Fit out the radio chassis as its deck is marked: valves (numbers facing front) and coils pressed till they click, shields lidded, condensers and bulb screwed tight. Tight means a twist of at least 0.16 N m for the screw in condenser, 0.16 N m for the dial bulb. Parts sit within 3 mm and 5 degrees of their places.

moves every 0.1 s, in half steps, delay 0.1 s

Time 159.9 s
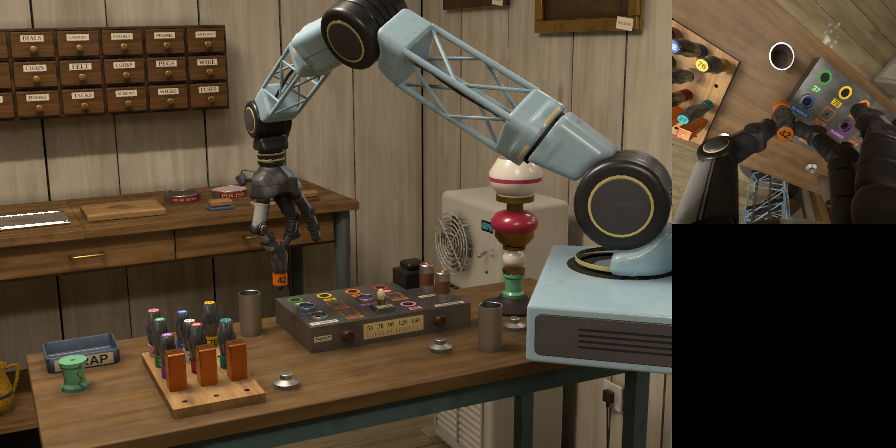C512 R471613716504600504561494579019t500478674i530595676m500521677r470595676e517498618

R591510600
R591514600
R589518598502500498500e527530570
R587518598e529534570
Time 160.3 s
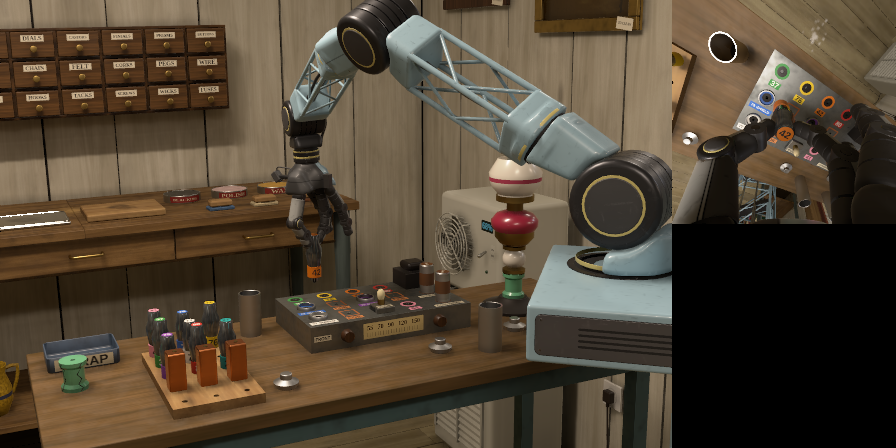C512 R490616736505600504561494579019t500478674i530595676m500521677r470595676e523502633

R587518596e533536572
R578524587e532536566
R561536568
R537542542
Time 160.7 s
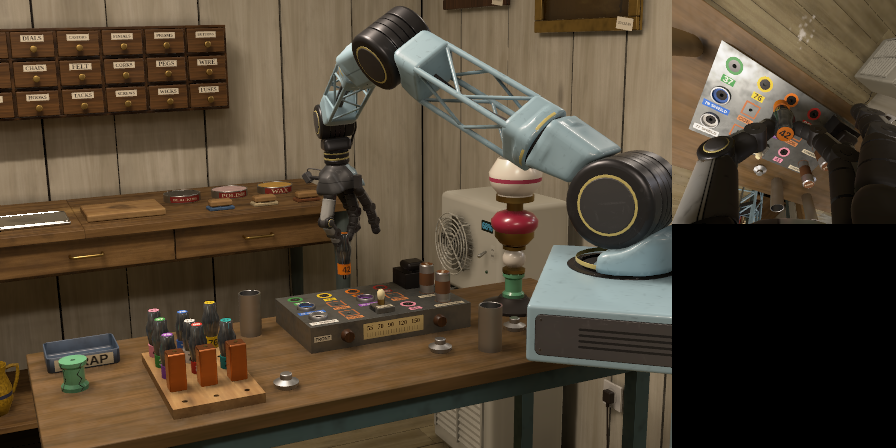C512 R505621754505600504561494579019t500478674i530595676m500521677r470595676e530510647

R519534519
R506520506
R500510500
R500504500
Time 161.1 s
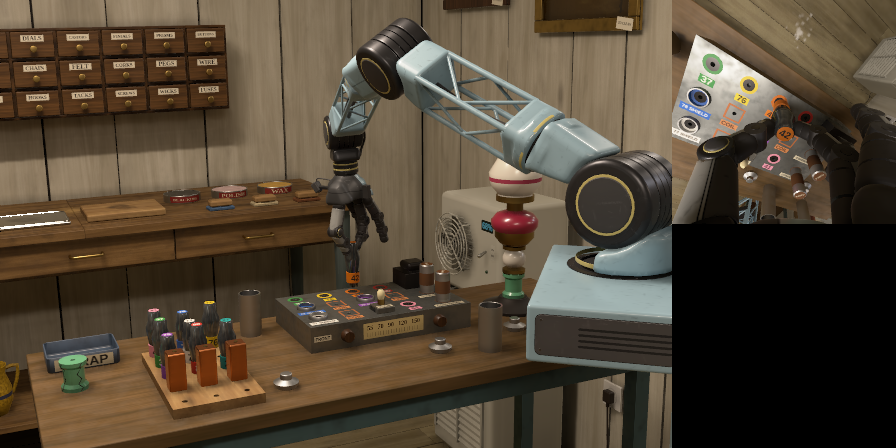C512 R507626757505600505561493579019t500478674i530595676m500521677r470595676e530513650

hold
hold
hold
Rt500539478m500441456
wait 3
R498504496
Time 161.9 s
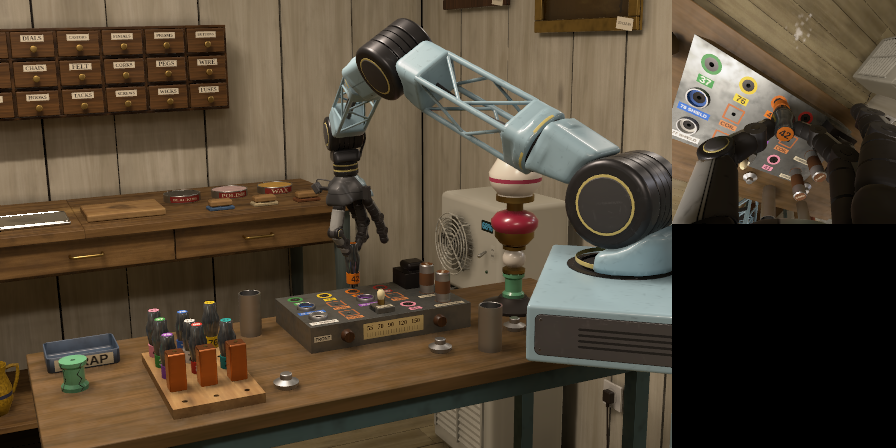C512 R508626757505600505561493579019t500478674i530595676m500520677r470595676e530513650

R496508494
R496508494
R498506498
R502508500
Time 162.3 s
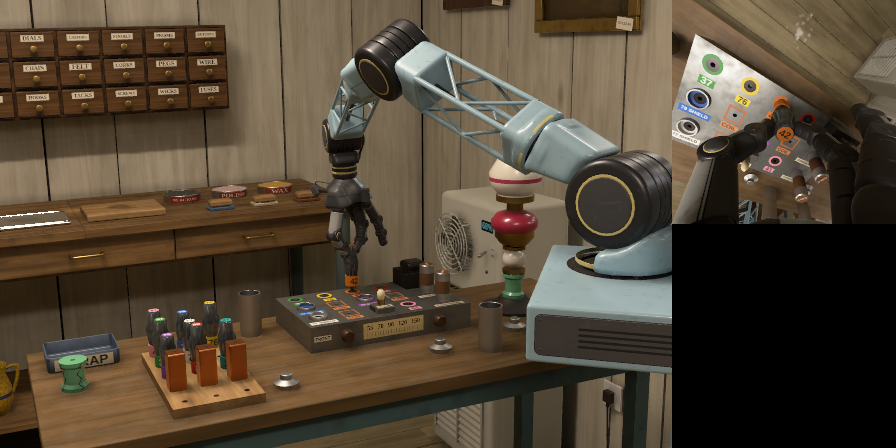C512 R507628756505600505561493579019t500478674i530595676m500520677r470595676e530513649

R502512500
R500510500
hold
hold
hold
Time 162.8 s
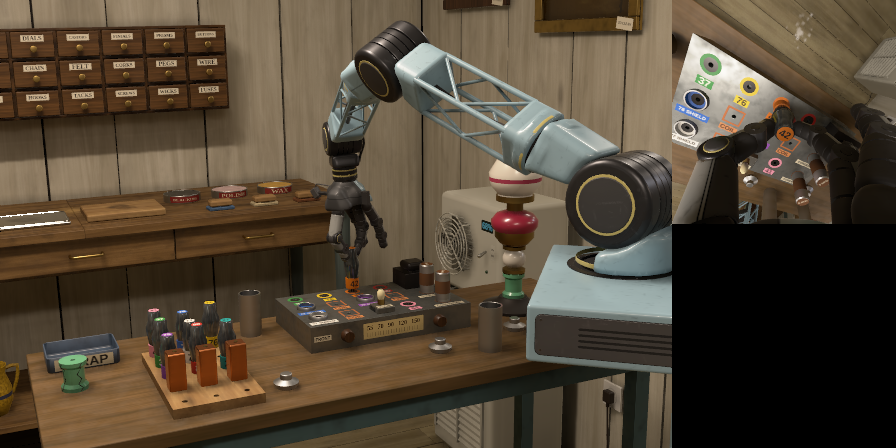C512 R507629756505600505561493579019t500478674i530595676m500521677r470595676e529514650

R500510500
R500518500
R500526500500502500500
R500526500
R502526498
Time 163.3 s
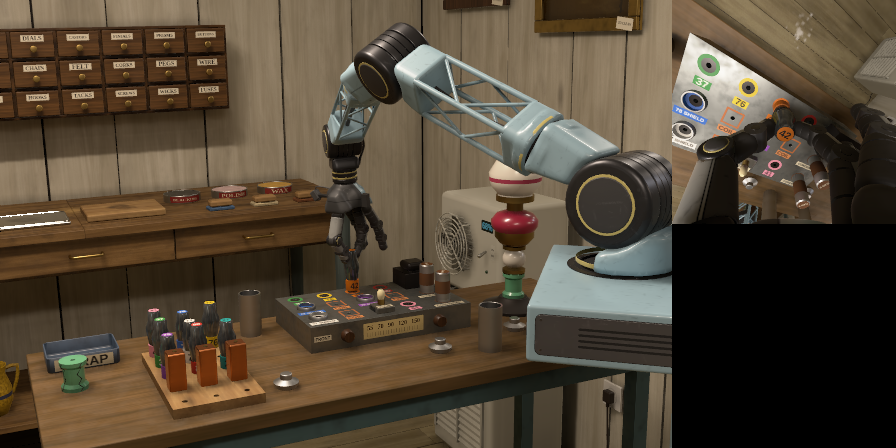C512 R507631756505600505562493578019t500479674i530595676m500521677r470595676e529515650

R502528498t500539477m500441457
R500522498
hold
hold
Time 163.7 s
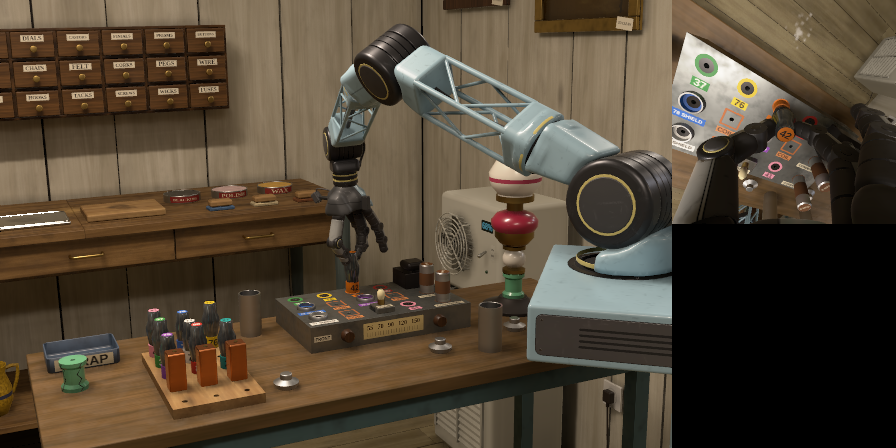C512 R507632756505600506562493578019t500479674i530595676m500521677r470595676e529515650

R500512500
R500504500
R500500500
R500496500
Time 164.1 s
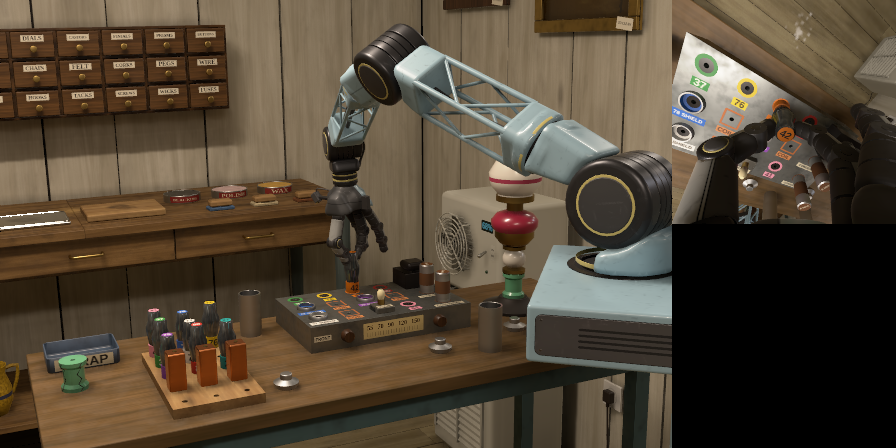C512 R507632756505600505562493578019t500479674i530595676m500521677r470595676e529515650

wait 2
R500498500t500521491m500465484
R500500500t500501500m500499500
Rt500499500m500500501
hold
Rt500500499m500499499
Rt500500499m500499499
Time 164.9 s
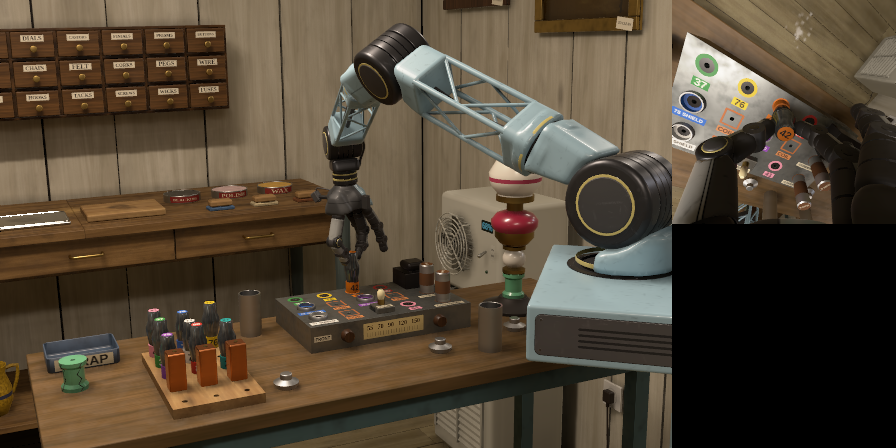C512 R507632756505600505562493578024t500476674i530595676m500524678r470595676e529515650

Rt500496500i500502499m500504499r500502499
Rt500493501i500514492m500506500r500515492
Rt500491502i500517491m500506500r500517491
Rt500496501i500516490m500502500r500516490
R500488498t500495501i500514491m500503500r500515490
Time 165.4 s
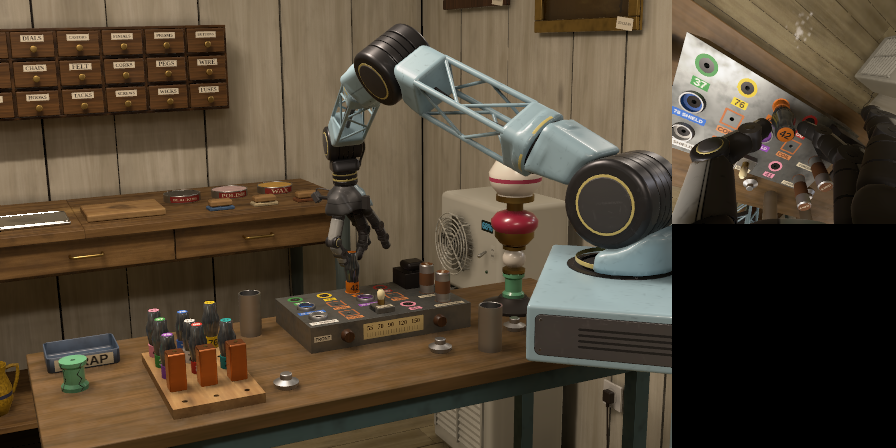C512 R507632756505600505562493578037t500469675i530611667m500529678r470610668e529515650

R500472498t500493500i500512491m500506500r500513491
R491450489t500492500i500510492m500507500r500510492
R480434475500498500500
R461444448500496500500r500503497
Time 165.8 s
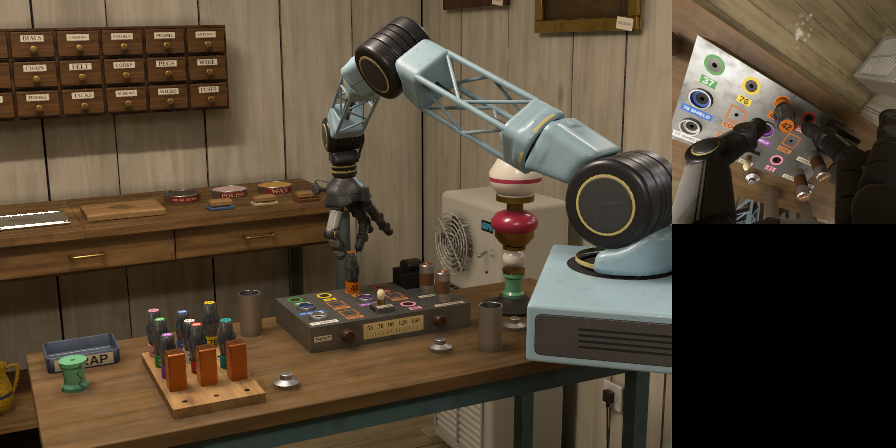C512 R505623754505600505561493579050t500462676i530623658m500535678r470621660e530510647

R441470422500494500500r500503497
R423498403
R415510395500494500500e455478425
R415514391498494500500r500503497e455484423
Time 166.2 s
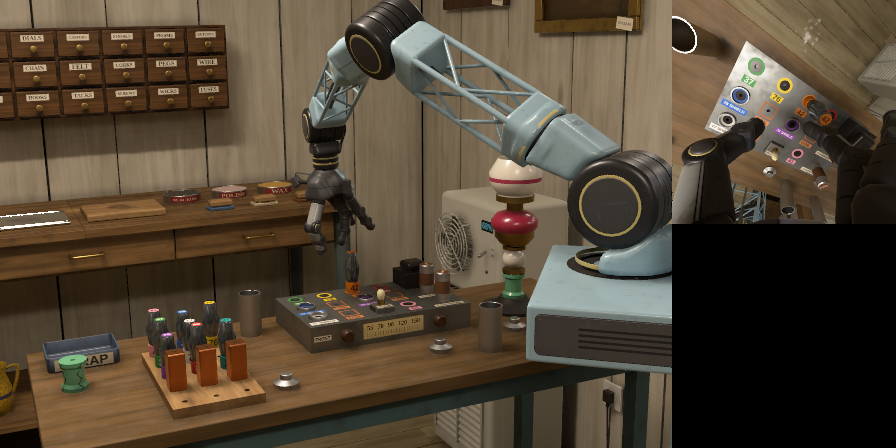C512 R492620736504600506559493581052t500461675i530624657m500536678r470620661e523502633

R415514391498494500500
R415514391498494500500r500503497
R415514391500494500500r500503497
R413514390500494500500r500506494
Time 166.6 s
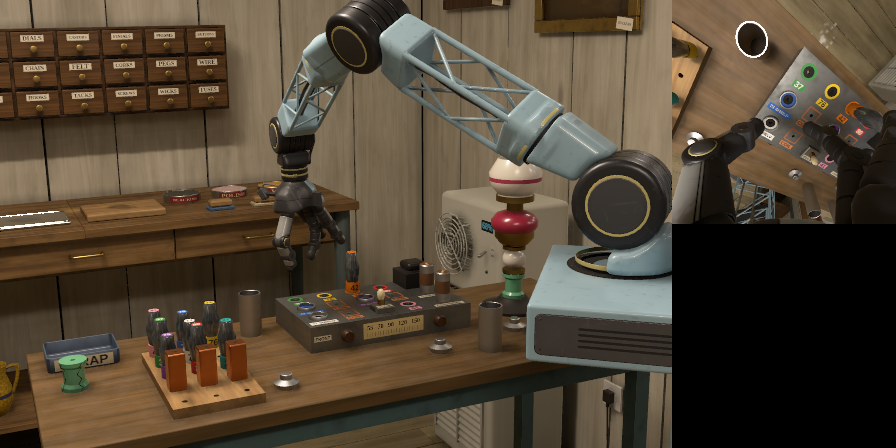C512 R475623714504600505555493583052t500461675i530624657m500536678r470618663e516499618

R413514390498494500500r500507494
R415512391498494500500
R417514393498494500500r500504497
R415514391500494502500r500503497
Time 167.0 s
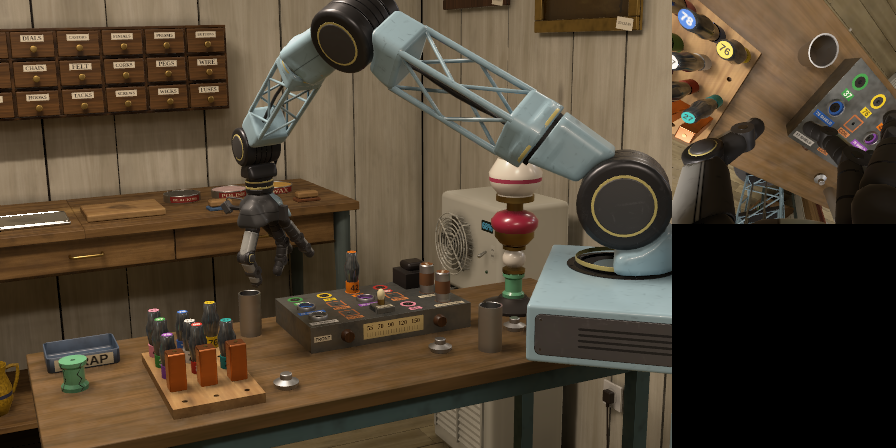C512 R457626691504600505552494585052t500461675i530624657m500536678r470623658e510498604

R415514391500494502500
R415514391498494500500e472516434
R415514393498494500500
R424516405498494500500
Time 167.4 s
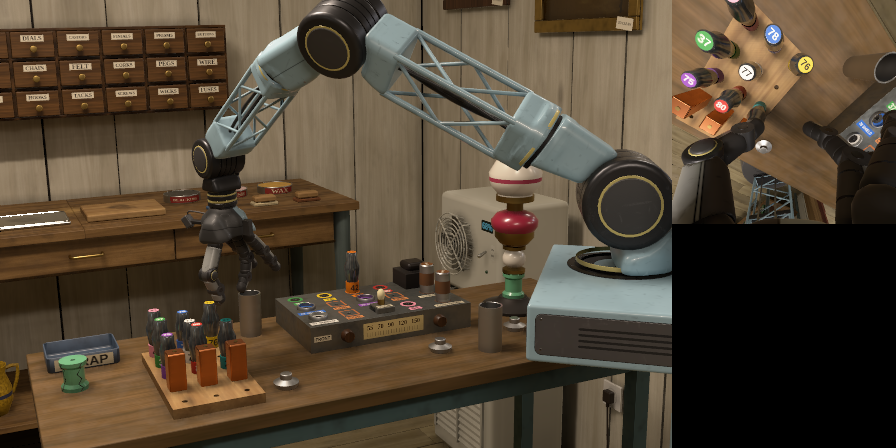C512 R440629669503600505548494587052t500461675i530624657m500536678r470625657e504501591

R437516420500496502500
R456516443
R469514462500498502500
R485506483
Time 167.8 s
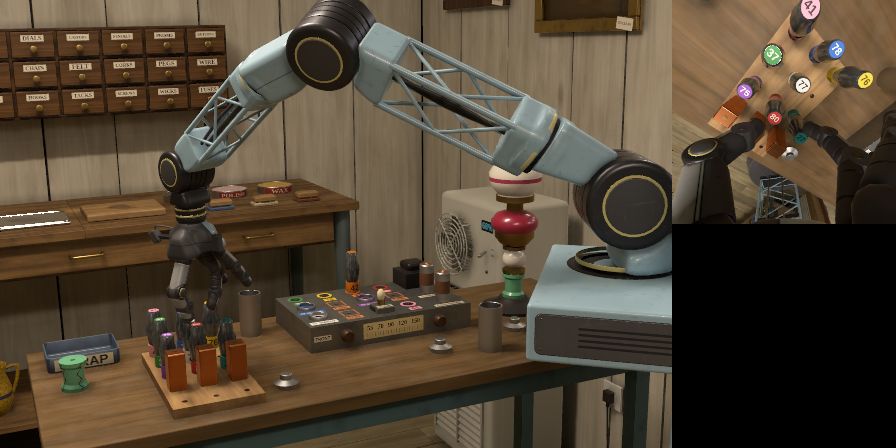C512 R430632656503600505546494588052t500461675i530624657m500536678r470625657e501505584

hold
hold
hold
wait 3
R500514498498500500500t500502500m500498500
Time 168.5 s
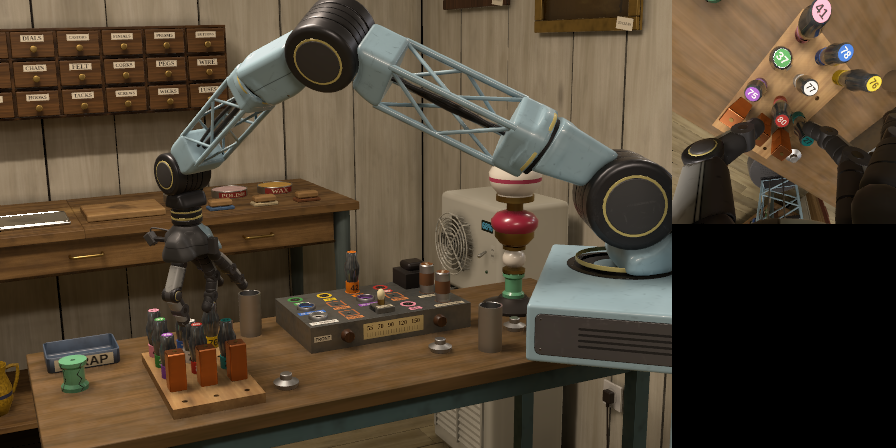C512 R429632656502600505546495589052t500461675i530624657m500536678r470625657e501505584

R500530498t500504500m500495500
R500538498498500498500
R500534498t500504500m500495500
R502528500t500504500m500495500
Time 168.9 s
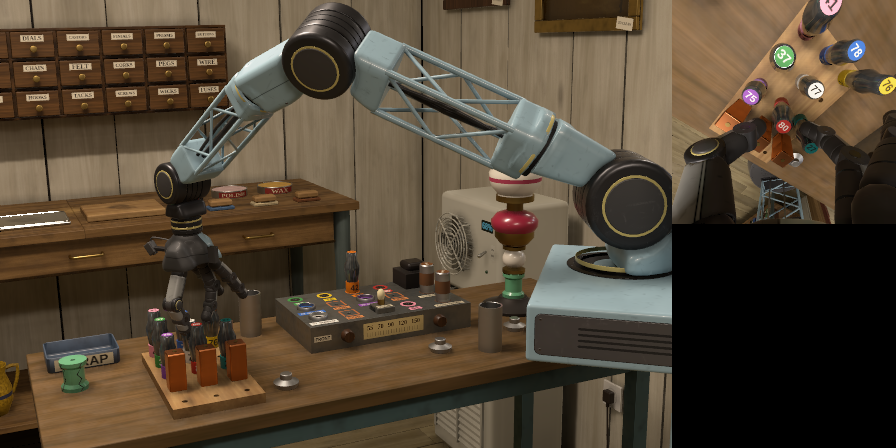C512 R429639655503600504546495589044t500464676i530624657m500531678r470625657e499508585

R500520500t500504500m500495500
Rt500504500m500495500
R500502500t500504500m500495500
Rt500504500m500495500
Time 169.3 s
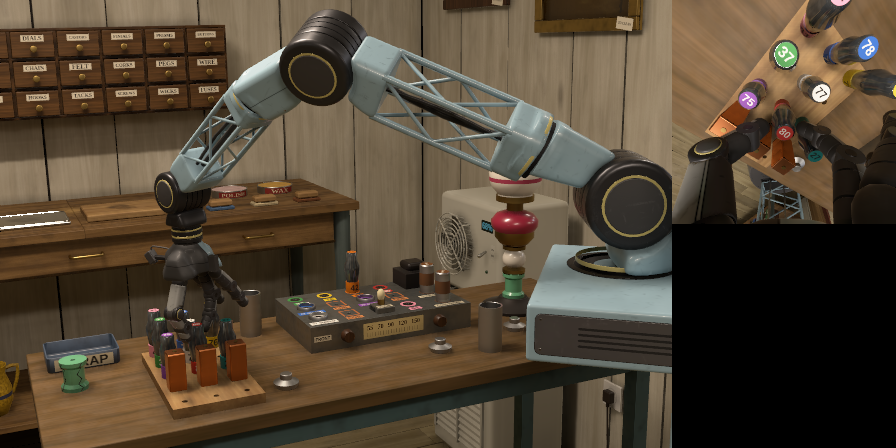C512 R429641655503600504546495589033t500469675i530624657m500526678r470625657e499510586

Rt500504500m500495500
Rt500504500m500495500
R500500500t500504500m500495500
Rt500504500m500495500
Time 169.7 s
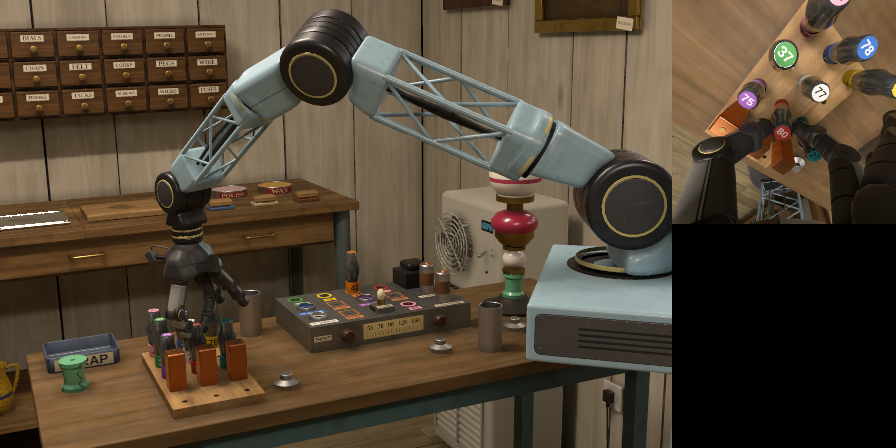C512 R429641655503600504546495589025t500473675i530624657m500521678r470625657e499510586

Rt500507498i500499501m500488496r500498501
Rt500523490i500494505m500464481r500493506
Rt500537480i500493506m500446462r500493506
Rt500541477i500492506m500443456r500492506
